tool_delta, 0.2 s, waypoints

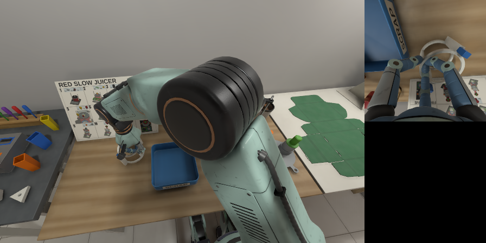R -199 558 294, 4 100 -2, -87 5 49, 2, tips 0 -15 146, 5 3 146, -6 4 146. Base. Head -8 51. Camera 644, 0 78 63, 100 0 0

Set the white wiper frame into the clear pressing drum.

R493492460500500500499t500512495i484490489m515491490 B500500500 E501500
